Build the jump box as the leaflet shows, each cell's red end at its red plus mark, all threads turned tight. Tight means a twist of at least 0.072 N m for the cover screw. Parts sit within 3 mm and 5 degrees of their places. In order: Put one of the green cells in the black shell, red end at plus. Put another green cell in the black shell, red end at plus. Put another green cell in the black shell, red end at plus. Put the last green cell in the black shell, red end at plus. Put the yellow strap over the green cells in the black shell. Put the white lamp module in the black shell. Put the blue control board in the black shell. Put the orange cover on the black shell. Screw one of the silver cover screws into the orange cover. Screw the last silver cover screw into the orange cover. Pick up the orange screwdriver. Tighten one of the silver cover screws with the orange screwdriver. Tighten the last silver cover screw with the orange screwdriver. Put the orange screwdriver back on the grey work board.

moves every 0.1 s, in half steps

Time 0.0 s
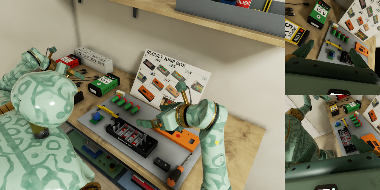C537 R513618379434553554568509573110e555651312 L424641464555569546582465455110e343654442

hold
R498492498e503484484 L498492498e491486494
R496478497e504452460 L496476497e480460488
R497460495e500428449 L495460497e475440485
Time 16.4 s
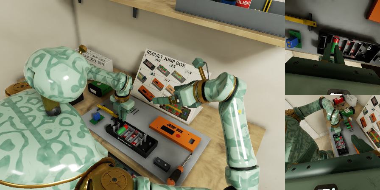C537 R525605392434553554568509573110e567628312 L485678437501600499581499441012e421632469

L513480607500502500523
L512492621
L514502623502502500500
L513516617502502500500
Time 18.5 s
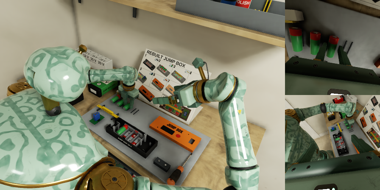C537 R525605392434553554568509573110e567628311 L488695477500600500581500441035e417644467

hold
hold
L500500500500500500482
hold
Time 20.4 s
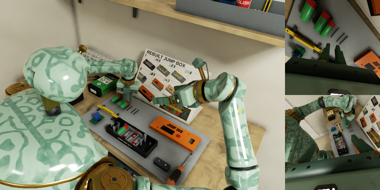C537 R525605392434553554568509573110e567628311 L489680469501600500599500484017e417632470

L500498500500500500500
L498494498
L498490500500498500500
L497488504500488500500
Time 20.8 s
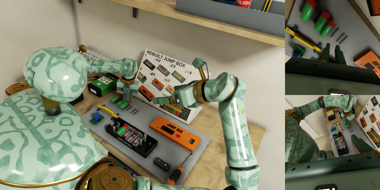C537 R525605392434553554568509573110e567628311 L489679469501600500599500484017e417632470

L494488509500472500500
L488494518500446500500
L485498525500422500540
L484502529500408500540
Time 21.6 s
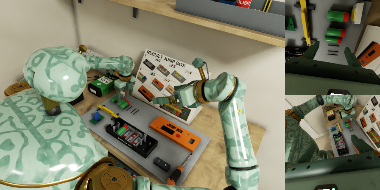C537 R525605392434553554568509573110e567628311 L483682479500600500564500577078e412627471

L495536503500484500500
L498524500
L500512500
L500504498500500498500
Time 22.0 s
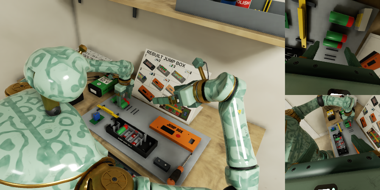C537 R525605392434553554568509573110e567628311 L483688480499600500558501581078e412630471

L500500498
hold
hold
L498500500
L498504500
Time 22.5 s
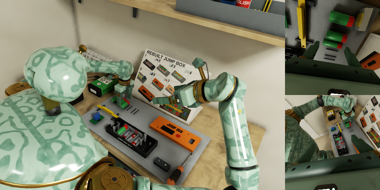C537 R525605392434553554568509573110e567628311 L483689480500600500558500581078e411630471

L498512500
L498520502502500500500
L498522502
L500522498
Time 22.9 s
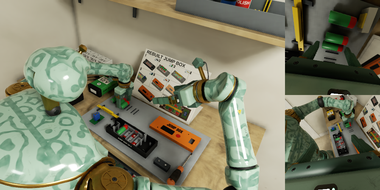C537 R525605392434553554568509573110e567628311 L482693480500600501558500581078e411632471

L500514498
L500506500
L498502500
hold
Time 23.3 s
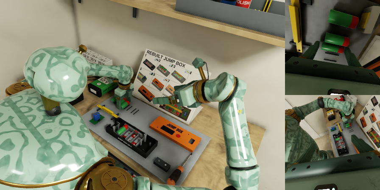C537 R525605392434553554568509573110e567628311 L482695480500600501558500581078e411634470

hold
L500500500500500500477
hold
hold
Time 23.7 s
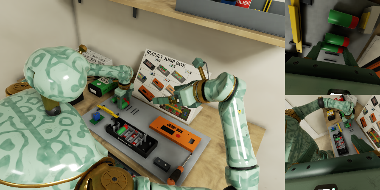C537 R525605392434553554568509573110e567628311 L483695480500600501558500581064e411634470

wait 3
L500494500
L500488498
L500486498
L503488496
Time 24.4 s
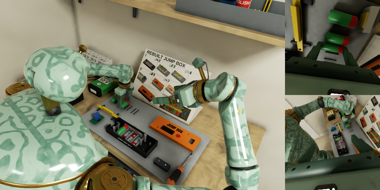C537 R525605392434553554568509573110e567628311 L483693480500600501558500581064e412633470

L517492487
L535496477500502500500
L551504468
L559510461500502500500
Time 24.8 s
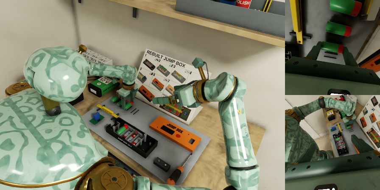C537 R525605392434553554568509573110e567628311 L490693475500600500559500581064e419633469

L550512467
L533508476500502500500
L517508485
hold
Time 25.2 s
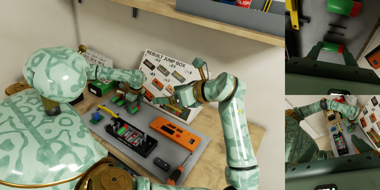C537 R525605392434553554568509573110e567628311 L498695470499600500560500580064e427634466

hold
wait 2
L500498500500500500500
hold
hold
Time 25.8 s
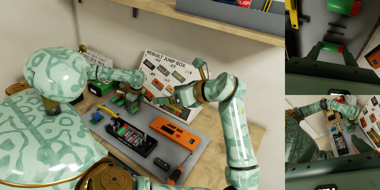C537 R525605392434553554568509573110e567628311 L498694470499600500560500580064e427634466

hold
L498500500500500500512
hold
hold
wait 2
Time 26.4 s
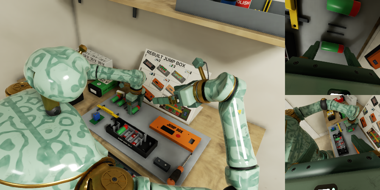C537 R525605392434553554568509573110e567628311 L498695470499600500560500580076e427634466

L500490498
L498480498
L498474500500486498500
L500472500500468498500
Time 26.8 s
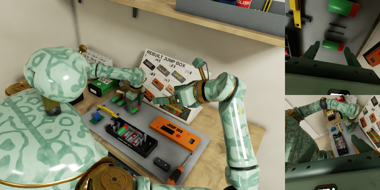C537 R525605392434553554568509573110e567628311 L498691470500600501556500583076e427632467

L500478500500444500500
L498488500500420500464
L500494500500408498500
L500498498500404498500
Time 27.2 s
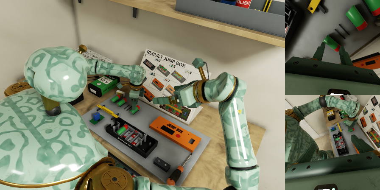C537 R525605392434553554568509573110e567628311 L498688470500600500504500600040e427627467

L498500498500402500500
L498498500500402500500
L498498500500410500500
L500498500500424498500
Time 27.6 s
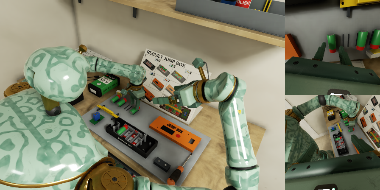C537 R525605392434553554568509573110e567628311 L498688470500600500437500578040e427623467

L500500500500450498500
L498498500500476500500
hold
hold
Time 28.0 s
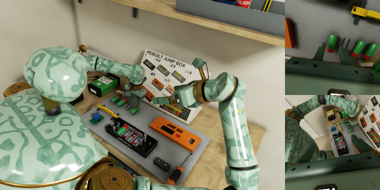C537 R525605392434553554568509573110e567628311 L498688470500600500420500560040e427622468

L500502498500500500500
L500506498
L500514498500498500500
L502522498
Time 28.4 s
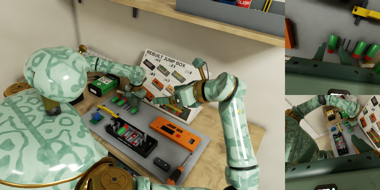C537 R525605392434553554568509573110e567628311 L499690470500600500419500559040e428623467

L502526498
L500524498
L498516500
L498508500
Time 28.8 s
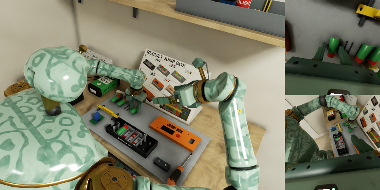C537 R525605392434553554568509573110e567628311 L499695470500600500419500559040e428626467

hold
hold
L500498500500500500477
hold
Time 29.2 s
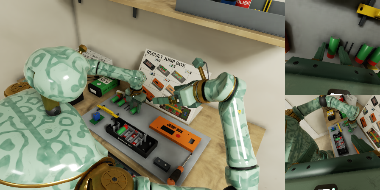C537 R525605392434553554568509573110e567628311 L499695470500600500419500559032e428626467

hold
hold
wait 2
L500494498500500500490
L498488498
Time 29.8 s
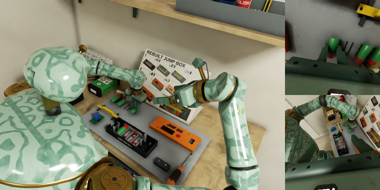C537 R525605392434553554568509573110e567628311 L499695470500600500419500559025e428626467

L498472500
L498458500500504500500
L498450491500520500500
L496454481500538500500
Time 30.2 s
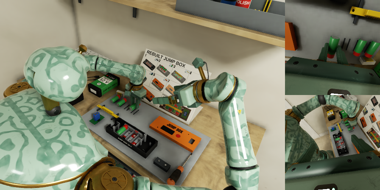C537 R525605392434553554568509573110e567628311 L499686468500600500426500568025e427622467

L494466468500562500500
L491482455500584500500
L490492451500596500500
L490498451500598502500
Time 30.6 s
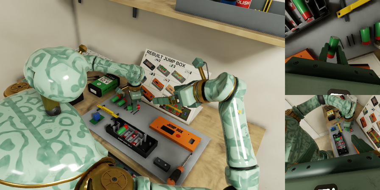C537 R525605392434553554568509573110e567628311 L497682459501600500482500598025e425622468

L490500451498598502500
L492500449498598502500
L492498449500598500500
L490498449500598500500
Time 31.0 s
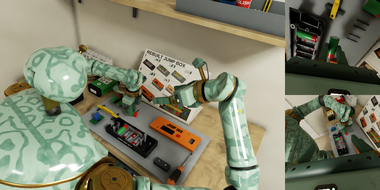C537 R525605392434553554568509573110e567628311 L495682448501600500555500584025e426626468

L490498451500598502500
L490500451500598502500
L492498449498598502500
L490500449498600502500
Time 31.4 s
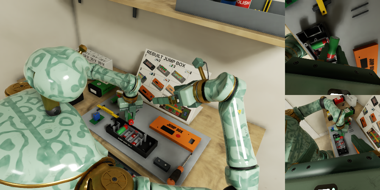C537 R525605392434553554568509573110e567628311 L493682437500600499597500523025e427631467

L490502451500600500500
L492506451500596500500
L491510455500586500500e513536486
L493510462500574500500
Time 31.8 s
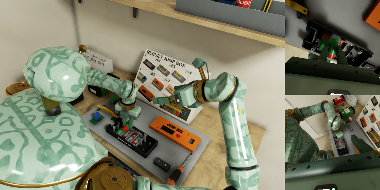C537 R525605392434553554568509573110e567628311 L491684427500600500589500455025e430637464

L495506476500548500500
L496502489500522500500
hold
hold
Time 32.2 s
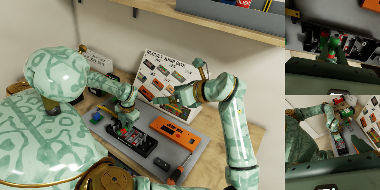C537 R525605392434553554568509573110e567628311 L491685425500600500581500441025e431640463

L500498500500500500500
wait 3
L500500500498500500500
L500506500
L498512500
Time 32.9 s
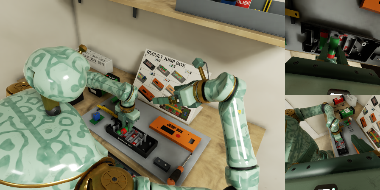C537 R525605392434553554568509573110e567628311 L491685425500600499581500441025e431640463

L498518500
L500522498
L500522498
L498516500
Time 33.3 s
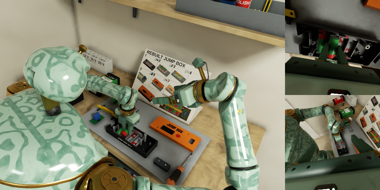C537 R525605392434553554568509573110e567628311 L491690425500600499581500441025e430644462

L498508500
hold
hold
L500500498500502500510
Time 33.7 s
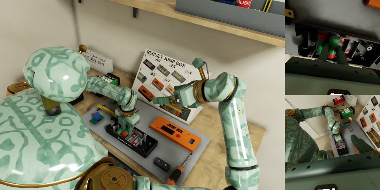C537 R525605392434553554568509573110e567628311 L491691425500600499581500441025e430645462

L500500498500502500506
hold
L498500502
L498496502
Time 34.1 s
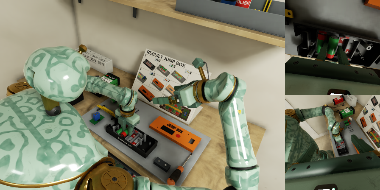C537 R525605392434553554568509573110e567628311 L491691425500600499580500440030e430645462

L498492500
L498486500
L500478500
L500476500
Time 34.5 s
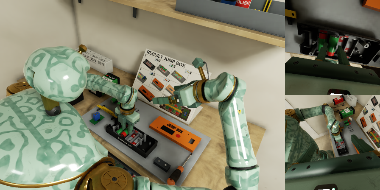C537 R525605392434553554568509573110e567628311 L491688425500600499580500440031e430643463

L498482500
L498490500
hold
hold
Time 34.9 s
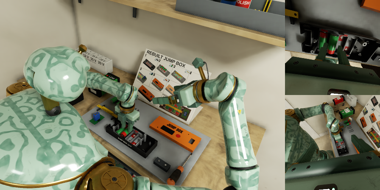C537 R525605392434553554568509573110e567628311 L491686425500600499580500440031e431640463

L500500500500500500481
hold
hold
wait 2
L498502498
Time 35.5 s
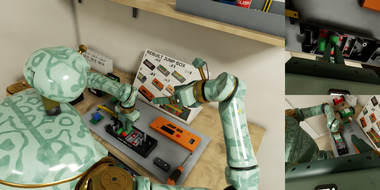C537 R525605392434553554568509573110e567628311 L491686425500600499580500440012e431641463

L498506498
L498512500
L500518500
L500520500
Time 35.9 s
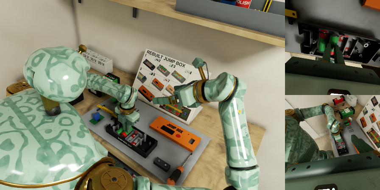C537 R525605392434553554568509573110e566628311 L491688425500600499580499440012e430642463

L498522500
L498520500e495524495
L498520500
L500520500
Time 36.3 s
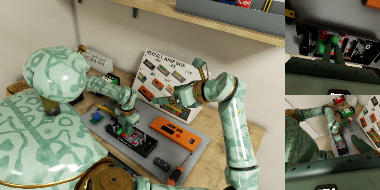C537 R524605392435553554568509573110e567628311 L491691425500600500580499440012e430645462

L500516498
hold
hold
L500508498
L500502498
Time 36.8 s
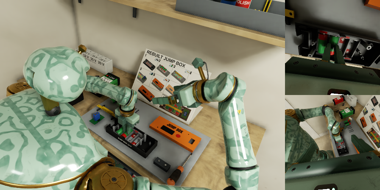C537 R525605392434553554568509573110e567628311 L491691425500600500580500440012e430645462

L500482500
L499462504
L494450521
L488452547
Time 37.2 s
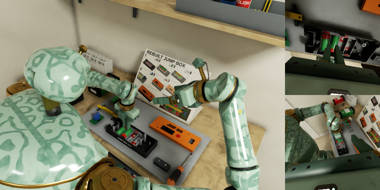C537 R525605392434553554568509573110e567628311 L490683428500600499580500440012e430639464

L484466580
L480482608500500500523
L478492620
L477498622e447512510
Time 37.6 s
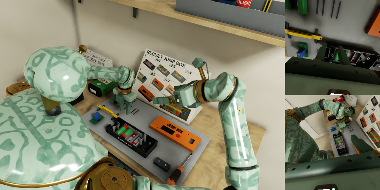C537 R525605392434553554568509573110e567628311 L485679452500600499580499440035e418636469

L477502622
L475504622
L479510614500502500500
L482520600
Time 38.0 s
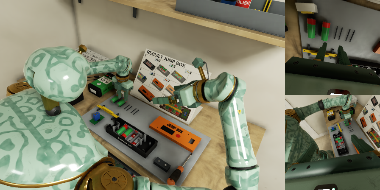C537 R525605392435553554568509573110e567628311 L480681478500600498580498439035e410639469

L486528567
L493530533
L500524512
L502514502
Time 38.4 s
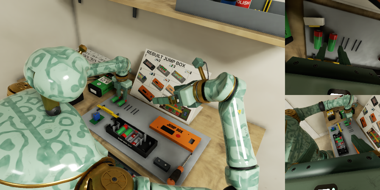C537 R525605392434553554568509573110e567628311 L479687485500600498579499439035e410643468

L500506500
hold
hold
hold
L498502498502498500500
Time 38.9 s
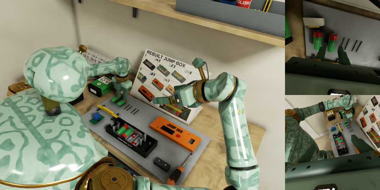C537 R525605392434553554568509573110e567628311 L479687485500600499580499439035e410643468

L496508497
L496516499502498500500
L498524500502496500500
L498528498
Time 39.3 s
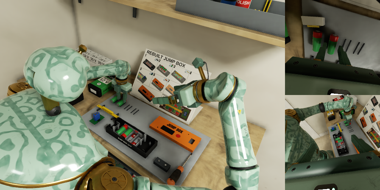C537 R525605392434553554568509573110e567628311 L478692485500600500581500441035e409645468

L498528498
L500518500
L500508500
L500502500
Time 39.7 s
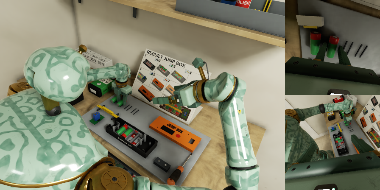C537 R525605392434553554568509573110e567628311 L478695485500600500581500441035e409647467

hold
hold
L498498500500500500482
hold
hold
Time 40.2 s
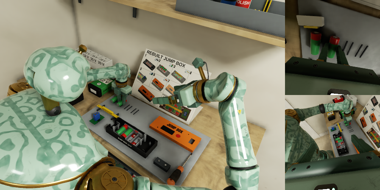C537 R525605392434553554568509573110e567628311 L478695485500600500581500441025e409647467

hold
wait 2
L500494498
L500484498
L500466500
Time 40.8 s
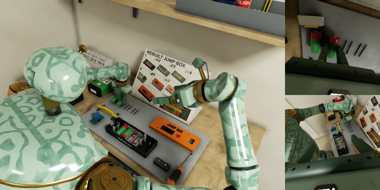C537 R525605392434553554568509573110e567628311 L478693485500600500581500441025e409647467

L499450496
L505444476
L512446451
L522460421
